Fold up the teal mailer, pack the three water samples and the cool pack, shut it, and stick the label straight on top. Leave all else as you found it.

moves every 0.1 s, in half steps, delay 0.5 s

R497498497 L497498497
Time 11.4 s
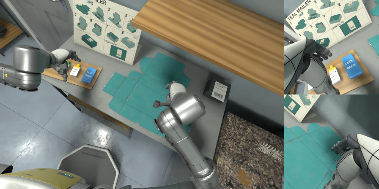C566 R547640307500600500522500598104t509490633i525612635m507613635r489613631e578640218 L432649344500600500478500402104t509510633i525388635m506387635r489387631e338619319

hold
L498500499
Re500498500 Le500500503
R498498499e501494498 Le500496503
Re503492497 Le499494504
R497500497e501492496 Le499494504
Re502490494 Le497494503
Re502488494 Le497492503
Re502486494 Le499490504
Re501484493 Le498490506
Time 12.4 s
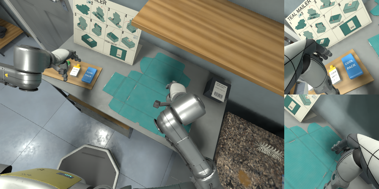C566 R547640307500600500522500598104t509490633i525612635m507613635r489613631e578639217 L432649344500600500478500402104t509510633i525388635m506387635r489387631e338618320

Re502484491 Le498488506
Re502482491 L497500497e498486506
Re502482491 Le498488506
Re502482491 Le499488504
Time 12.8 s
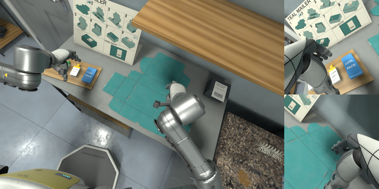C566 R547641307500600500522500598104t509490633i525612635m507613635r489613631e579636215 L432650344500600500478500402104t509510633i525388635m506387635r489387631e338616320

Re501482493 Le497488503
Re501484496 Le497488503
Re501486496 Le499488504
Re499484494 Le499488504
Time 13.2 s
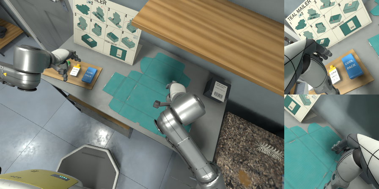C566 R547640307500600500522500598104t509490633i525612635m507613635r489613631e579631212 L432649344500600500478500402104t509510633i525388635m506387635r489387631e337613321

Re499482494 Le499486504
Re499482494 Le500486503
Re499484494 Le500488503
Re498484496 Le499488502
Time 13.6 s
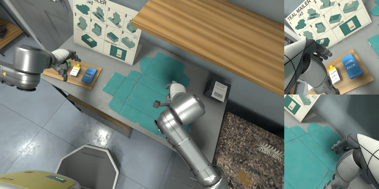C566 R547641307500600500522500598104t509490633i525612635m507613635r489613631e579627210 L432650344500600500478500402104t509510633i525388635m506387635r489387631e337610322

Re498486496 Le499488502
Re497486497 Le499488502
Re497484497 Le500486500
Re497484497 Le500488500
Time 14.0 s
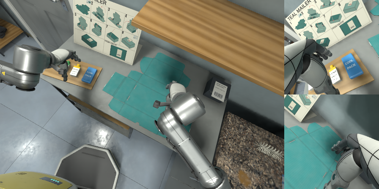C566 R547641307500600500522500598104t509490633i525612635m507613635r489613631e579623207 L432650344500600500478500402104t509510633i525388635m506387635r489387631e336606322

Re497486497 Le500488500
Re497488497 Le500488500
Re496490499 Le500490500
R498496499e497492500 Le500492500
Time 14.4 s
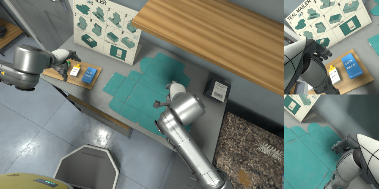C566 R547641307500600500522500598104t509490633i525612635m507613635r489613631e579619206 L432650344500600500478500402104t509510633i525388635m506387635r489387631e336603323

Re499494502 L497498497e500494497
R497496497e497496503 Le500496500
Re497496503
L497496500
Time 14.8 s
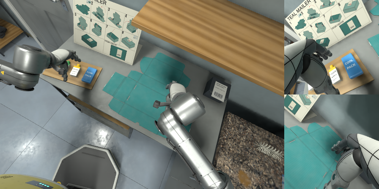C566 R547641307500600500522500598104t509490633i525612635m507613635r489613631e578615204 L432650344500600500478500402104t509510633i525388635m506387635r489387631e336600323

hold
L497498497
hold
hold
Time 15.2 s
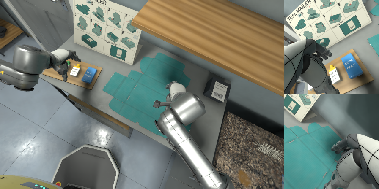C566 R547641307500600500522500598104t509490633i525612635m507613635r489613631e578613203 L432650344500600500478500402104t509510633i525388635m506387635r489387631e336598323

hold
B495497498
B485490495
B473482491
B462476488
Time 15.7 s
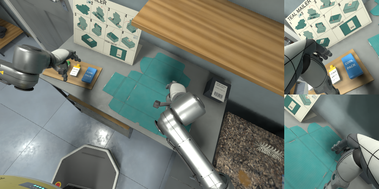C566 R547641307500600500522500598104t509490633i525612635m507613635r489613631e578613203 L432650344500600500478500402104t509510633i525388635m506387635r489387631e336598322

B454472486
B451469484
B451469484
B455471485
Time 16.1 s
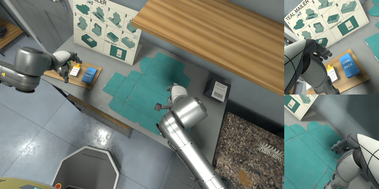C566 R549641302500600499523501597104t509490633i525612635m507613635r489613631e579613199 L434650341500600499477499403104t509510633i525388635m506387635r489387631e338598320

B462476487
B472482491
B483489495
hold
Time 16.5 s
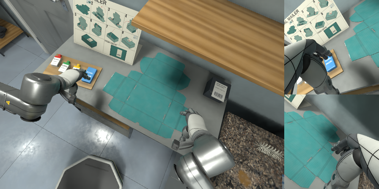C566 R562640271500600500527500596104t509490633i525612635m507613635r489613631e586613171 L449649316500600500473500404104t509510633i525388635m506387635r489387631e351598302

hold
hold
hold
hold
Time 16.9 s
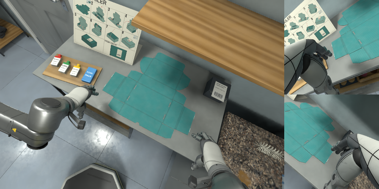C566 R571640250500600500530500595104t509490633i525612635m507613635r489613631e591613147 L459649298500600500470500405104t509510633i525388635m506387635r489387631e361598286

hold
hold
hold
hold
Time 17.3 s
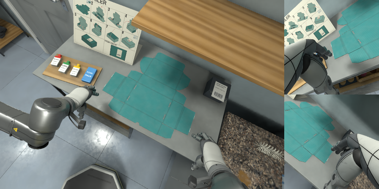C566 R570641251500600500531501595104t509490633i525612635m507613635r489613631e592613145 L459650299500600499470499405104t509510633i525388635m506387635r489387631e362598285

hold
R510508535508494499500t500503501i500497501m500497500r500497500 L519502537507512495500t500497501i500503501m500503500r500503500
R523518576515488497500t501506501i500494501m500493500r500493500 L540506577513526490500t501494501i500507501m500507500r500507500
R527524595518484497500t501509500i500491500m500491500r500491500 L549510598515530489500t501491500i500509500m500510500r500509500e503516500
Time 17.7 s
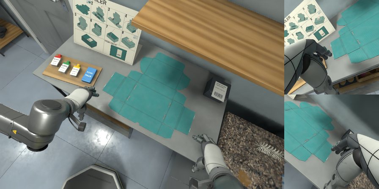C566 R571640250500600500531500595104t509490633i525612635m507613635r489613631e592613144 L460649298500600500469500405104t509510633i525388635m506387635r489387631e362598285

R527524595518484497500t502510500i500490500m500490500r500490500 L548510599516530487500t502490500i500510499m500510500r500510500e510518500
R527522590521484497500t502509500i500491499m500489500r500490500 L547506596517530486500t502491499i500509499m500510500r500510500e514520502
R525520589522484495500t502510500i500491500m500489500r500489500 L544504594517532486500t502491500i500509500m500511500r500511500
R525522589521486497500t502510500i500490500m500489500r500489500 L545508592517530486500t502490500i500510500m500511500r500511500
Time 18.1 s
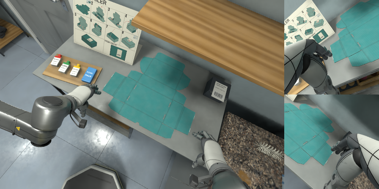C566 R572642255500600504528497596103t509491633i525611635m507611635r489611631e592615146 L463650303502600503464503407103t509509634i525389635m506389635r489389631e362599285

R527526593521486497500t502510500i500490500m500489500r500489500 L546512595517530486500t502489500i500511500m500511500r500511500
R527532593521486497500t502510500i500489500m500489500r500489500 L547518596516528487500t502489500i500511500m500511500r500511500e550522505
R526534591521486497500t502510500i500489500m500489500r500489500 L547522594516526487500t502489500i500511500m500511500r500511500e565518507
R524544587518488497500t502509500i500489500m500489500r500489500 L548532586515524489500t501491500i500511500m500511500r500511500e579520505
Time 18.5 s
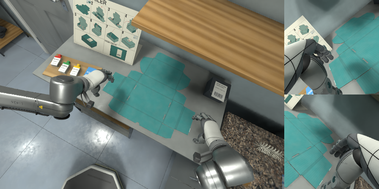C566 R579647277501599516516484597078t511504634i525597635m506598635r489598631e589625158 L474652326511599512444516419077t511496634i525403635m506402635r489402631e365602285

R519556583515490497500t501509500i500489500m500489500r500489500 L547544578512520489500t501491500i500511500m500511500r500511500e596518504
R514572571t501509500i500489500m500489500r500489500 L544566563509512492500t501491500i500511500m500511500r500511500e602526496
R506580555t502509500i500494500m500495500r500495500 L535576545507504495500t501491501i500505500m500505500r500505500
R500554528t501509500i500494500m500495500r500495500 L521550522t501492501i500505500m500505500r500505500
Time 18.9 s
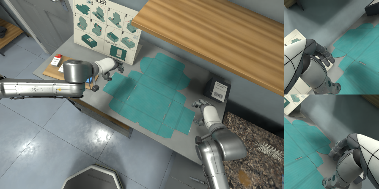C566 R586654297500596529505471596051t513517634i525584636m506583635r489584631e585632170 L486656347522596518430528435050t513483634i525416635m506417635r489416631e373605286

R496514507t500506499i500494499m500497499 Lt500498499i500503499m500503499
R495496496503500497500t500499500i500498500m500499500r500499500 Lt501488495i499511497m500507498
Rt500500501m500499500r500499500 L495498493t500499500i500499500m500501500
Rt500503499i500498499 Lt500492499i500502500m500501500
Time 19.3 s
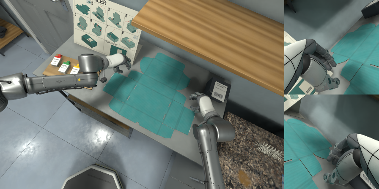C566 R590668315498593536498464593026t515528634i525570636m506570636r489570631e579636185 L496669362530593520424536446025t515472634i525430635m506430635r489430631e391608287

R499502502t500501500i500501500 L500504497t501487497i499504499m500502499
R497512503t500502500i500499500 L497512497t499503501i500498501m500498501
R496524502t500500501i500501501 L497524497i501496501
R496530502 L497530497m500497501
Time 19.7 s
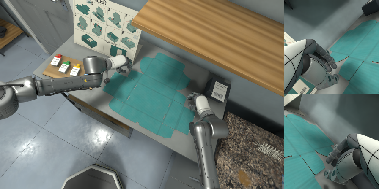C566 R590672317499593537498463593017t516533634i525565635m506567635r489567631e576639188 L498672364531593521424537447009t517462632i524438634m506436634r489433631e398611285

R496528499i500501500 L497528495
R494518492 L493520486
R490506481 L488510477
R482502469t500498500 L481504466
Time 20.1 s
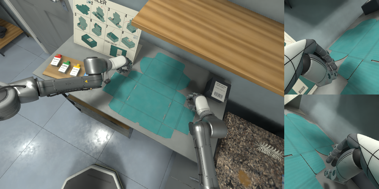C566 R590675318499593538498462593015t516535634i525566635m506566635r489566631e576640189 L498675365530593521424537446006t517458633i524437635m506435635r489433631e399612285

R478500461 L478502458
R474500453t499496501 L475502448t499504501
R473500449t499496501 L474502444
R471500444t499495501 L472502443t499505501
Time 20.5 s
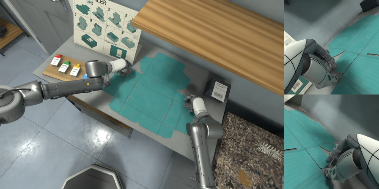C566 R590680317499593538498462593013t516537634i525566636m506566635r489566631e574642189 L498680364531593521424537447013t516463634i525434635m506434635r489433631e401617284

R471500444 L471500444t499505501
R471500444t499495501 L469500443t499506501
R471502444t499495501 L471502444
R471502444 L472502443t499505501
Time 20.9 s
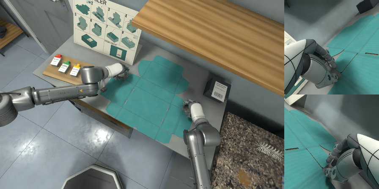C566 R586680310500593538498462593013t516537634i525566636m506566635r489566631e575646180 L494680357530593522424537446012t517462634i525434635m506434635r489433631e389624283

R471502447 L474502444
R476502457t499495501 L476502454
R481502466 L481504466
R486502473t499495501 L486504473
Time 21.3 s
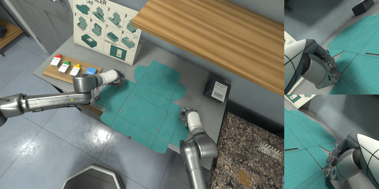C566 R580680297500593538498462592014t516536634i525566636m506566635r489566631e576650168 L488680344530593522424538446015t516464634i525434635m506434635r489433631e376631280

R488502477 L488502474
R492502485
Rt499494501 L495502493t499505502
R497502497
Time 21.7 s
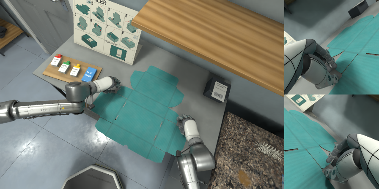C566 R574680287500592538498462592014t516536634i525566636m506566635r489566631e575652158 L483680334531593522424538447015t516465634i525434635m506434635r489433631e367635276

hold
R498500499t499492501i500502500m500502500r500502500 L498500499t499507501i500498500m500498500r500498500
R499488507499496502500t498488501i500505500m500506500r500506500 L502488504t498512500i500495500m500495500r500495500e508484509
R500476518496490499500t497483501i500508500m500509500r500509500 L505472507t497516500i500492500m500492500r500492500e507474514
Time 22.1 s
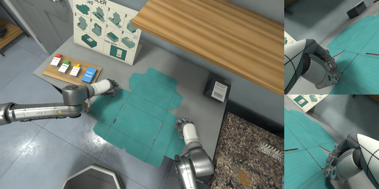C566 R573680283500593538498462593014t516536634i525566636m506566635r489566631e575653154 L481680330531593522424538447015t516465634i525434635m506434635r489433631e364637274

R494470523494480495500t498485500i500510500m500511500r500511500 L504454485503502497500t498514499i500490500m500490500r500490500e495478509
R485474518492472494500t499493499i500511500m500511500r500511500 L501448454502504494500t499504499r500492500
R479476513491468492500t499496499i500511500m500511500r500511500 L500456428506506489500t500498499
R479478513489468494500t499495499i500511500m500511500r500511500 L502472410510508482500
R480482515489468494500t499492500i500511500m500511500r500511500 L504484402511510478500
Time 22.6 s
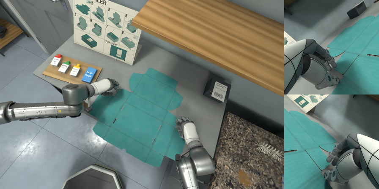C566 R573679285498593537496463593026t515528635i525570635m506570635r489570631e576652155 L481678331530593521424537447026t515472635i525430635m506430635r489430631e364636275

R480486515489466494500t498490500i500511500m500510500r500511500 L506490396512512476500
R480488517489466494500t498489500i500511500m500510500r500510500 L506492393513514475500
R479490519488466493500t498489500i500511500m500511500r500510500 L505494390512514473500
R479492519488466493500t498489500i500511500m500511500r500511500 L505498390512514473500e492588410
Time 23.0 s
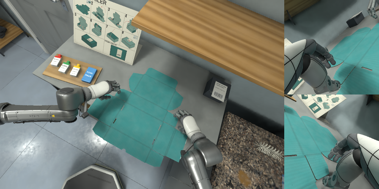C566 R571675289497595531478469592049t513517634i525582636m506582635r489583632e583638162 L482670322535591523425542449041t514480634i525422635m507422635r489421631e360635274

R479494519489468494500t498489500i500511500m500511500r500511500 L507500391513514472500e498586402
R479496519489468494500t499491499i500508499m500510500r500509500 L511504392515514473500e507586391
R481498520488468493500i500505499m500506500r500506499 L513510394512514476500e516582381
R481500523488468493500 L515518401511512478500e523572379
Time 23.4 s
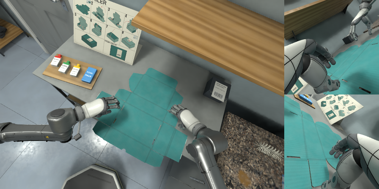C566 R566672293495598522451479585077t511505634i525598636m506597635r489598632e586628172 L484666297554580527430561462040t514478634i525422635m507422635r489420631e354652261

R479502522491468492500i500501500r500501500 L517526410508510481500e529562381
R479504522491468492500 L523540425506508487500e535550389
R481510520489468491500 L528550438503506490500e540540398
R483520517491474492500 L529562449
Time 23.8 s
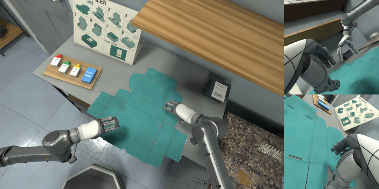C566 R562672297495599512431488571104t509491633i525611635m506611636r489611632e584625185 L487666274571565528440576475040t514478634i525422635m507422635r489420631e353671240

R488530511494482495500 L528562461
R493530505497490497500 L518540476
R496526499
R496520499
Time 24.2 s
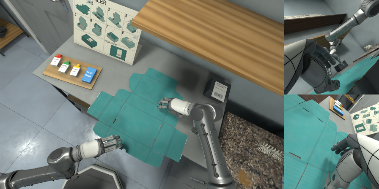C566 R559673301499600504415497552104t509490633i525613635m506612636r489613631e578622200 L492672256579554527449584483040t514478634i525422635m507422635r489420631e359685214

R497514500
R498514499
hold
Rm499501501
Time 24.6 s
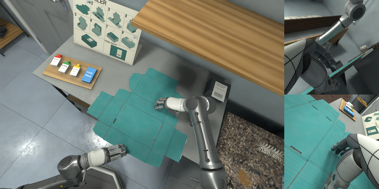C566 R557679304501600500409501542104t509490633i525612635m506612636r489613632e571622210 L497682250581553527450585483040t514478634i525422635m507422635r489420631e367690197

Rm499501501
hold
hold
Rm498502502
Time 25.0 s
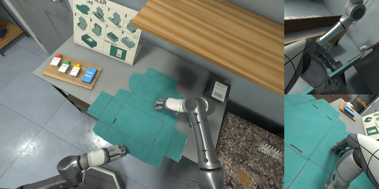C566 R557681304500600501409499542104t509490633i525612635m507612635r489613632e571624210 L497682249581553526450585484040t514478634i525422635m507422635r489420631e367689197

L497498500
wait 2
L519496518
L537490536
Rm498503501 L539472538
L530450530500500503500
L519426524499500504500
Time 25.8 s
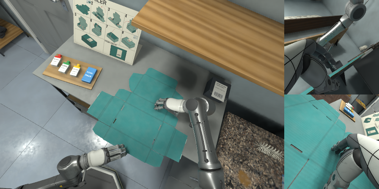C566 R557681304499600501409499541104t509490633i525612635m507612635r489613632e571624210 L497682249581553526450585483040t514478634i525422635m507422635r489420631e366689198

L510410519498500506500e498462618
L509406520498500506500t500499500e499452627
L511406527498500506500
L517410535498500506500t500498500
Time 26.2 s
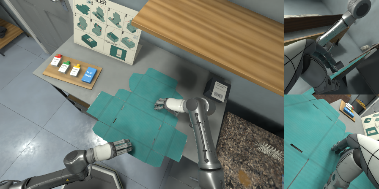C566 R557681304499600501409498541104t509490633i525612635m507612635r489613632e571624210 L503680255581553526450585483040t514478634i525422635m507422635r489420631e372689205

Rm497504500 L522414542499500507500
L525422552499500507500
L527428559498500506500t501496500
L529436563498500506500
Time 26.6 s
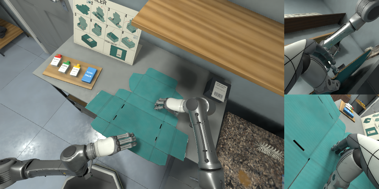C566 R557681304499600502409498541104t509490633i525612635m507612636r489613632e571624210 L507660260578557526446582482041t514478634i525422635m507422635r489420631e373682229

L532444565499500504500
Rm499502501 L532456565499500504500t501497500e527430559
L529464563499500504500
L529468563499498504500
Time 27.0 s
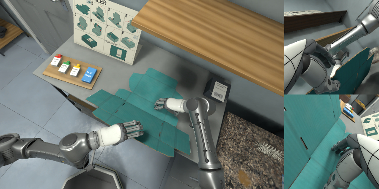C566 R557681304499600502409498541104t509490633i525613635m506613635r489613632e571624210 L512642270575561524442579481041t514479634i525422635m507422635r489420631e379667253

Rm500501501 L525474552500498503500
L499496502
Ri499499500m500500502 L471522450501500496500
Rm500500502 L458538426504500493500
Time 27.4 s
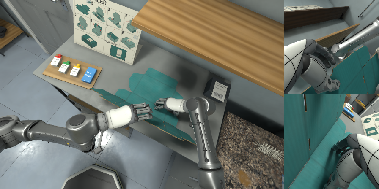C566 R557681304499600501409498541104t509490633i525613635m505614635r489613632e571624210 L520632284572565523438576480040t514477634i525422635m507422635r489420631e385651268

Rm500499502 L459542424504500493500
L462550427502500494500e469572438
L465558432502500494500e468570429
Ri501501500 L467566439501500493500
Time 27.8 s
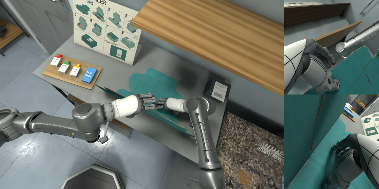C566 R557681304499600501409498541104t509490633i525613635m506615635r489613632e571624210 L523629291571567523437574479039t514477634i525422635m506422635r489420631e388643273

R497506497 L469574443501502493500t500499499
R495480493m501499501 L473580449502502494500
R492452491m501498501 L476580454502500494500
R480436481498502496500m501499499 L480570465501500496500t500502500
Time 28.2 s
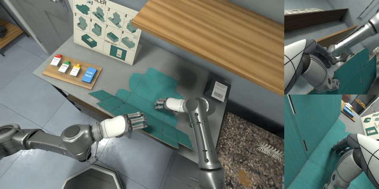C566 R557681304499600501409498542104t509490633i524612635m506614636r489613632e571624210 L514639273574562525441578481038t514476634i525422635m506422635r489420631e382660261

R463442464497504497500m500500499 L486562476501500496500
R446468450497506497500 L488558483501500496500
R434492442498508499500e528504451 L488560490501498496500
R438518443498508499500 L487558494501496496500
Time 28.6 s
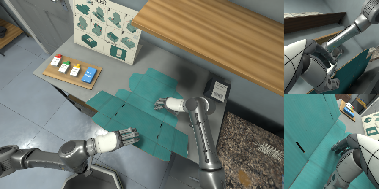C566 R557679303500600500409500542104t509490633i525613635m506613636r489613632e571623210 L508655262577558526445581482037t514475634i525422635m506422635r489420631e375675241

R453534450 L483556499503494497500
R468546463499502502500 L475550505501494498500
R482546475 L466538513500494497500
R490538487 L455522520
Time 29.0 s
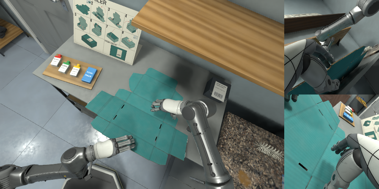C566 R548669295503600499411503545104t509490633i525613635m507613636r489613632e577620202 L505669257579555527447583483039t514477634i525422635m506422635r489420631e372685221

R495526493 L451506522
R497520497 L467500514
R497526497 L488498505
R500526497 Lt500500501
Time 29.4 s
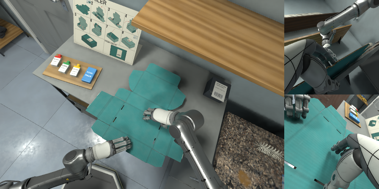C566 R539676287503600498412504548104t509490633i525613635m507613636r489613632e581624193 L502679258579553530450585482039t514477634i525422635m506422635r489420631e372689204

R501524496495500496500
R500522497
L499500502
Rm499501503
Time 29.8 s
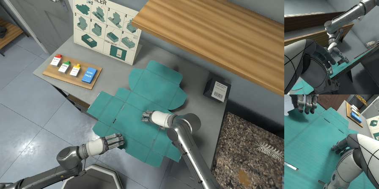C566 R538681285502600500412501548104t509490633i525613635m507612634r489613632e580627191 L493682262579553531451585481039t514477634i525422635m506422635r489420631e367689202

Lt500498500
Rm499502503
hold
Lt500498499
Rm498503503
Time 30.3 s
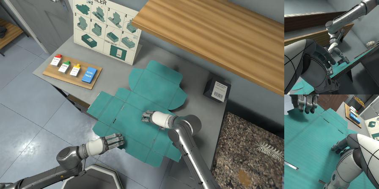C566 R538681285500600502412499548104t509490633i525613635m507612634r489613632e580628190 L493682262579553531451585481040t514478635i525422635m506422635r489420631e367689202

hold
L499500502
L502486501498496506500
Rm498504502 L506462502494488513500
L512444507490482518500e493478590
Rm498504501 L516440516488480521500e510472610
Rm498505501 L521446525486478523500e537472606
L527456533485478524500t501494500e560474594
